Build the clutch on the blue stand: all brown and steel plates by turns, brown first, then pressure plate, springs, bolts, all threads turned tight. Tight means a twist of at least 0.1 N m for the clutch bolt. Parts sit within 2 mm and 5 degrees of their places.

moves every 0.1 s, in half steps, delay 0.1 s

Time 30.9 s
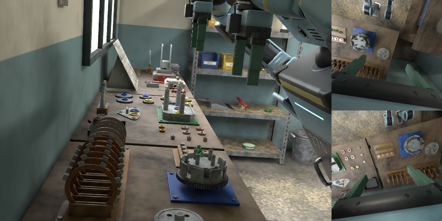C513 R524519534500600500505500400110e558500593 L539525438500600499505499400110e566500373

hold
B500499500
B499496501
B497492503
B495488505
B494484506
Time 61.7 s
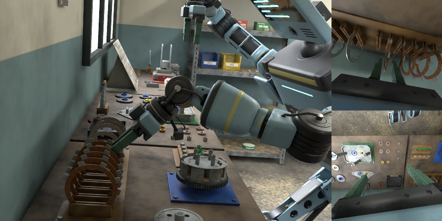C513 R525519610500600500527500404110e560500669 L474582474431572495506498400024e585555455

hold
hold
L500496500
L500476500
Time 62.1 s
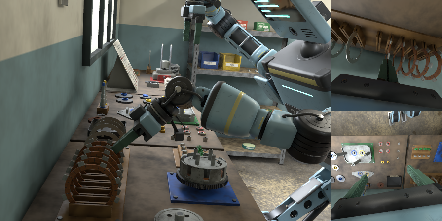C513 R525519610500600500527500404110e560500669 L474582474431572495506498400002e585555455

L504452500502500499500
L526438499512502497500
L549440497523504494500e528478461
L566450494533504491500
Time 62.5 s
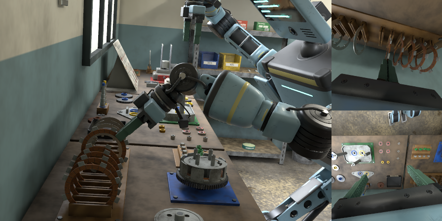C513 R525519611500600500527500404110e560500669 L476574474431573497505501400002e585552453

L571466491536504492500
L571478491538506491500
L570482494538506491500
L568486495537506489500
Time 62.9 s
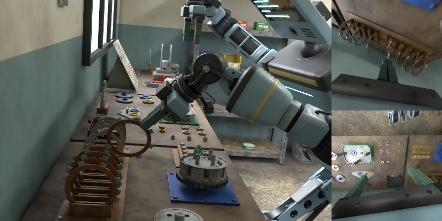C513 R525519610500600500527500404110e560500669 L492565473436574521503530405002e595552443

L566490496537506489500
L563494497538506491500
L560496496536506492500
L560498496536508492500e552520474
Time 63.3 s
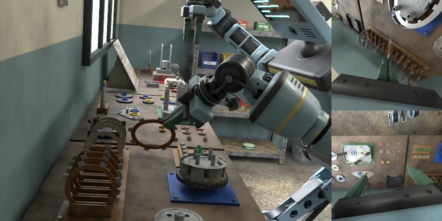C513 R525519610500600500527500404110e560500669 L506563473442569543502554416002e605556436

L559500499538508491500e551520476
L555502501538506491500
L553506500536506492500
L550508499536506492500
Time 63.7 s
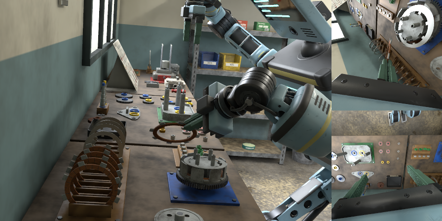C513 R525519610500600500527500404110e560500669 L518563472448557563502575434002e616561431

L548510500536506492500
L545514501536506492500
L542518500538506491500
L540522501537506489500
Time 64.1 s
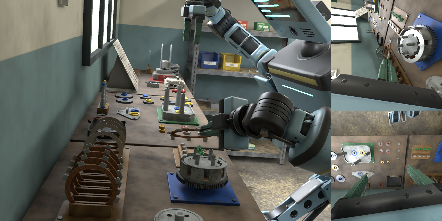C513 R525519610500600500527500404110e560500669 L529565473453541578504590456002e626567429

L536530501535506490500
L528544503528506494500
L519554502518504496500e525528506
L509550500510502498500
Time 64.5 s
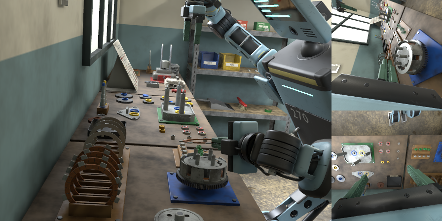C513 R525519610500600500527500404110e560500669 L536573473458524588508597478002e633575429

L502540499
L498522501
hold
L500502500
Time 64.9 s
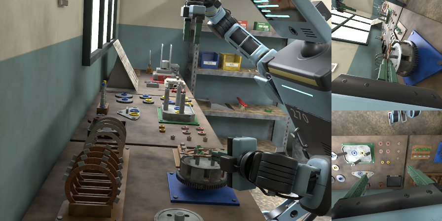C513 R525519610500600500527500404110e560500669 L536580473459522589509598480002e635578430

hold
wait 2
L500474500497500499500
L498448501496500500500
L487438500484498503500
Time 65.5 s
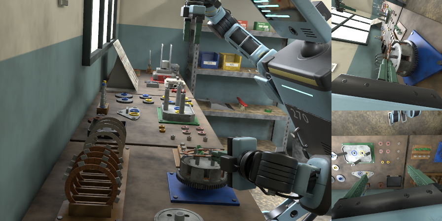C513 R525519610500600500527500404110e560500669 L536578473459522588509597480002e635577430

L473444499472496506500
L463456497465494510500
L460470499463494511500
L456480500463494511500
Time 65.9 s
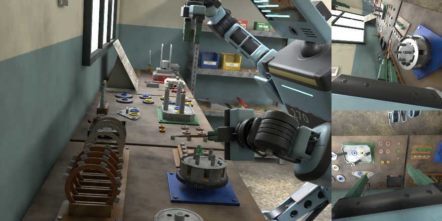C513 R525519610500600500527500404110e560500669 L532567473457534583507594466002e629570428

L453486500462494509500
L451490499462494509500
L447492500462492509500
L444494502463492511500e453466513
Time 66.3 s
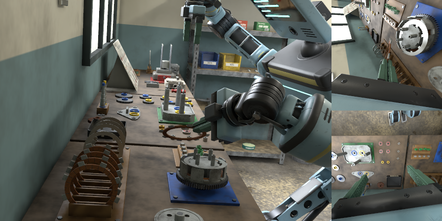C513 R525519610500600500527500404110e560500669 L521563472450554567503579438002e619564430

L443496500464494508500
L440500499464494508500
L439504502462494509500
L435506503462494509500
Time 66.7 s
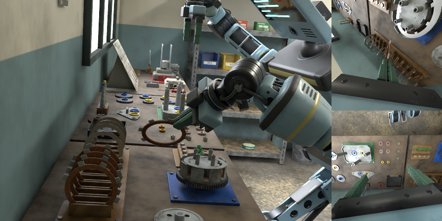C513 R525519610500600500527500404110e560500669 L509562472444567548502559419002e609557434

L434506504462494509500
L432508505463494511500
L430512506463494511500
L428516507462494509500
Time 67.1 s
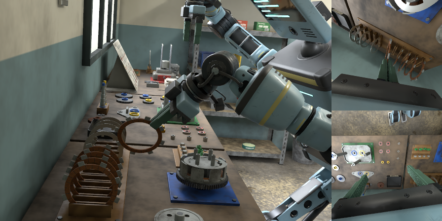C513 R525519610500600500527500404110e560500669 L495564473438574526502534406002e598553441

L426518508462494509500
L429520509465494510500e457484549
L439524506469496510500
L460526503481498507500
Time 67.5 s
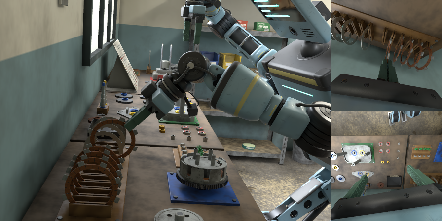C513 R525519611500600500527500404110e560500669 L479568474433574503505508400002e587549451

L483530501490498502500
L496522500
hold
hold
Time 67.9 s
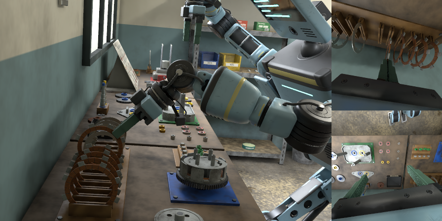C513 R525519610500600500527500404110e560500669 L474573474431572494506497400002e584550455

hold
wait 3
L500506500500502500500
L500510500
L500508500
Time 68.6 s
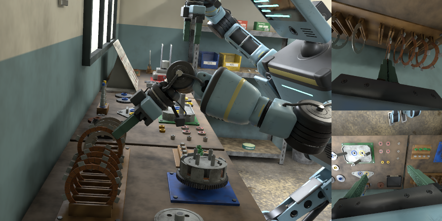C513 R525519610500600500527500404110e560500669 L474573475431572495505498400002e584550455

L500504500
L502506499
L502508499
L500508500
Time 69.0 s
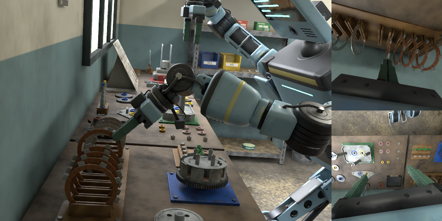C513 R525519610500600500527500404110e560500669 L474575474431572495505498400002e584551455

L500508500
L500508500
hold
hold
